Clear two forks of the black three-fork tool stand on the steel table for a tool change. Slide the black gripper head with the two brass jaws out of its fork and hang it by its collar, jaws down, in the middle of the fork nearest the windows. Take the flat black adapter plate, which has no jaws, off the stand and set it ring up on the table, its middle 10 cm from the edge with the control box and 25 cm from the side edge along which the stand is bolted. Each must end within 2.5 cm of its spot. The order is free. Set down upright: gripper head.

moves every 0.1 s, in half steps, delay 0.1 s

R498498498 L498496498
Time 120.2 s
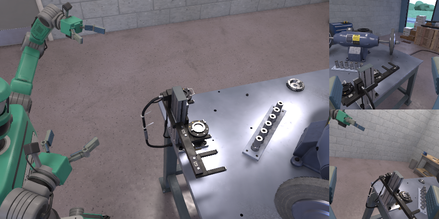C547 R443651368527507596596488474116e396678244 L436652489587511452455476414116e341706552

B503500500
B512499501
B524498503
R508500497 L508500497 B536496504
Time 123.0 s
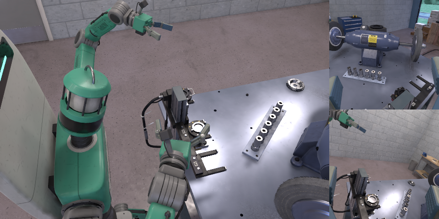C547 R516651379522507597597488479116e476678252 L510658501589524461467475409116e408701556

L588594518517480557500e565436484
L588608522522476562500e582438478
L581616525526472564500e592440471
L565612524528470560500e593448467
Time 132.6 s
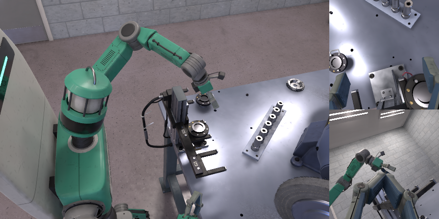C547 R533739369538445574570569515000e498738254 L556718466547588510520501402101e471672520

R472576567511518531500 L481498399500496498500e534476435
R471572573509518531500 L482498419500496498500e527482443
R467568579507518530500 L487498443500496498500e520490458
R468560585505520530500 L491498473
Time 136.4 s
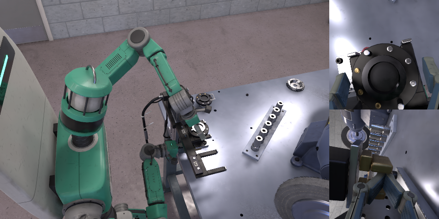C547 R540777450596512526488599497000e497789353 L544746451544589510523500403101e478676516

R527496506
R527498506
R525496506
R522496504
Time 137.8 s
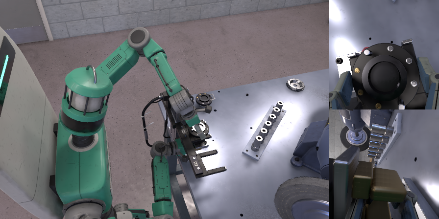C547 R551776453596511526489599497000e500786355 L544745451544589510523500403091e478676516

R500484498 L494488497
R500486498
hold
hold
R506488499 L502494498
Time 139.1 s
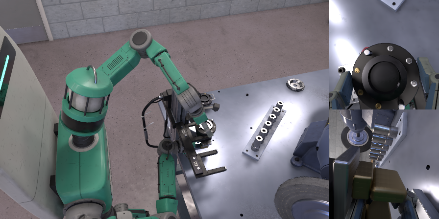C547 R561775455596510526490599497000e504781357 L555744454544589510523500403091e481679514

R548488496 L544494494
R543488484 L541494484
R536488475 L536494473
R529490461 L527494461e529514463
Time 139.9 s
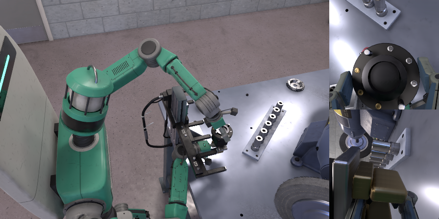C547 R577774445596510527490599498000e510780346 L570744443544589510523500403091e491681499

R513492443 L509496441e523510448
R513494443 L509496441e523514448
R513494443 L509496441
R511492443 L507496441
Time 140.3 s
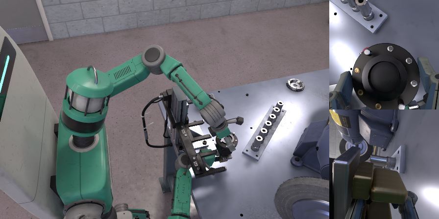C547 R580774433596510527490599498000e511782334 L574744431544589510523500403091e495683488

R507492443 L503494442
R499494448 L493496446
R488494455 L484496453
R477494466 L473498464e504506480
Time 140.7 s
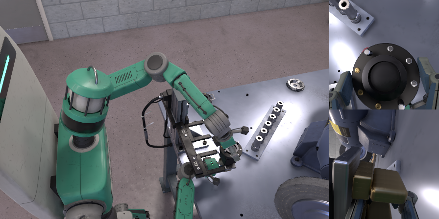C547 R581774421596510527490599498000e511782324 L575744419544589510523500403091e497683478

R470496475 L463498473e503504490
R470496483 L464498483
R475494490 L469496491
R486494497 L480496496
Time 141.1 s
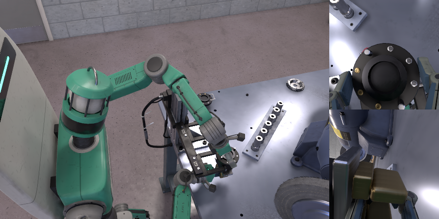C547 R576774415596510527490600498000e509784319 L569744414544589510523500403091e496681477

hold
R498494502
hold
R496494500 L492496501
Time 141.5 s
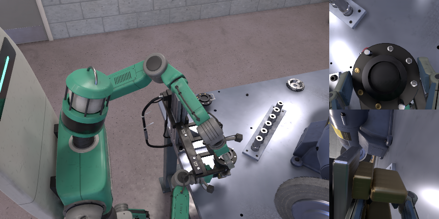C547 R575775415596510526490599498000e509784319 L568744413544589510523500403091e496681477

R490494499 L484498497
R482496498 L476498496
R474496496 L465498495
R467494495 L461498494
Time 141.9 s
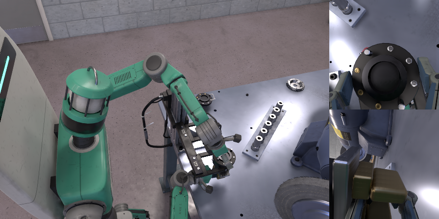C547 R572775415596510527490600498000e508785318 L565744413544589511523500403091e495680478

R461494494 L457496492e498498504
R461492492 L457496490e498498504
R465494493 L461498492e498496502
R469496495 L467500493e500498502
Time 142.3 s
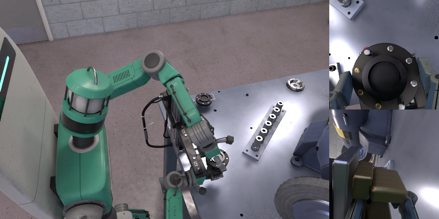C547 R565775413596510527490600498000e505787316 L558744411545589510523500403091e494677479

R480502496 L476506496
R490504499 L486508497
R496502502 L492506501
hold
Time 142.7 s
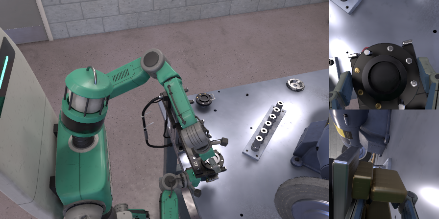C547 R561777412596510526490600498000e504788315 L554746410544589510523500403091e494677479

R496496502
hold
L494500501500500500510
hold
hold
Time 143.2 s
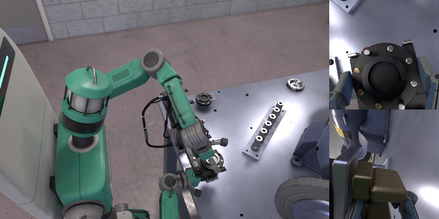C547 R561777412596510526490599498000e504788315 L554746409544589510523500403098e494677479

hold
R496496502 L498494502
R490498501 L498476502
R480502498 L496452502
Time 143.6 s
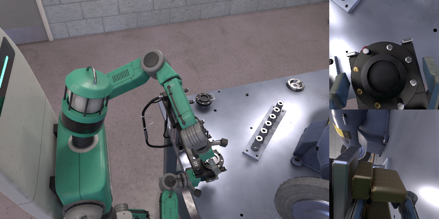C547 R561777412596511526490599498000e504788315 L554745409544589510523500403101e494677479

R461504492 L492424503e486478503
R445504487 L488406499e482474502
R440500485 L486400497e480468498
R440498485498500500540 L484406497e480468496
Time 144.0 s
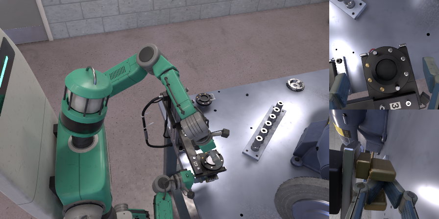C547 R551777409596512527489599497000e501791313 L552727409544589510523500403101e489670479

R438500486498500500540 L486424499e484476496
R436498486500502500540 L488446499
R426498483500502500540 L492472501
R416498480500500500540
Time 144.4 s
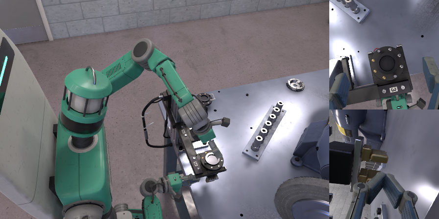C547 R537777405596512526488599497014e495794311 L550715409544589510523500403101e486665478

R426498481500500500540e465522493 L498498502
R447498487500500500538
R471498495
hold
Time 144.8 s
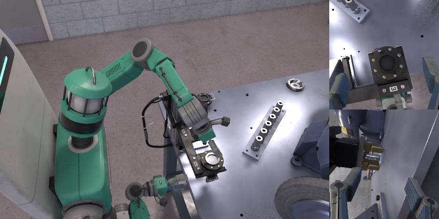C547 R525777402596512527488599497077e490798309 L550715409544589511523500403101e486665478

hold
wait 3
R496496504 L496496504
hold
R496498504 L496496504
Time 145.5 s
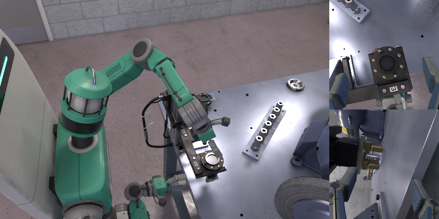C547 R525777402596512527488599497077e490798310 L550715409544589511523500403101e486665478

hold
hold
hold
hold
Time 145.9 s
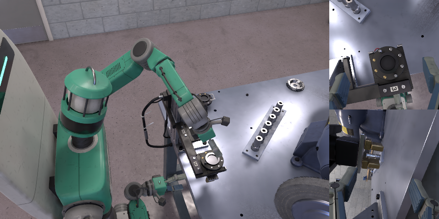C547 R525778402596512527488599497077e490798310 L550715409544589511523500403101e486665479

hold
hold
hold
hold
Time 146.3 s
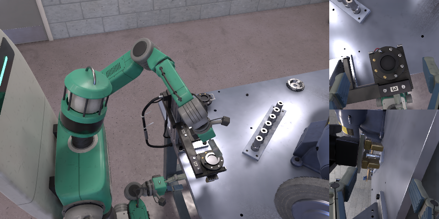C547 R525778402596512527488599497077e490798310 L550715409544589511523500403101e486665479

hold
hold
hold
hold
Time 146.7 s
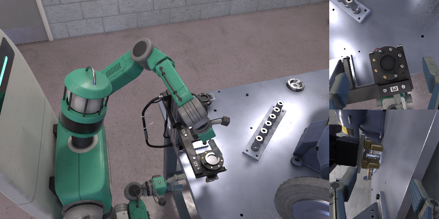C547 R525778402596512527488599497077e490798310 L550715409544589511523500403101e486665479

done
